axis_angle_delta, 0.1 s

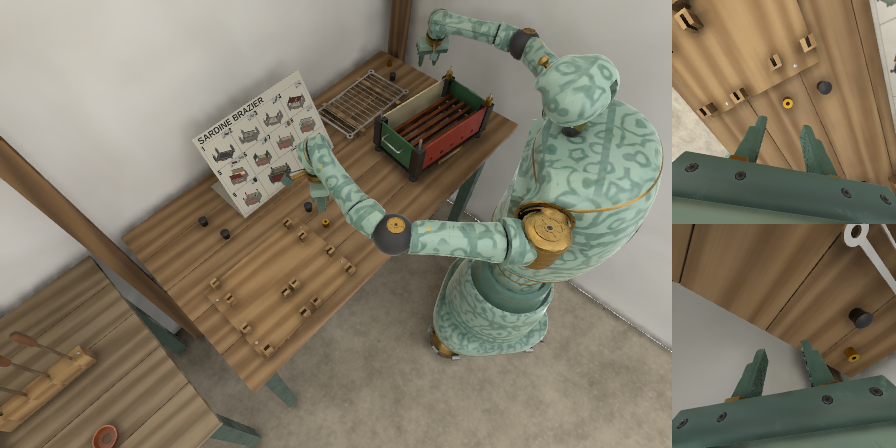R 565 -586 883, 14 -22 -97, 86 50 1, 44. L 636 223 955, 0 0 -100, 50 -87 0, 44. Base. Camera 287 795 1912, 25 -46 -85, -91 -42 -4

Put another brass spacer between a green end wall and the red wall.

right position: 0.0 0.0 0.0
left position: 0.0 0.0 0.0
base: 1.9 -4.9 4.3
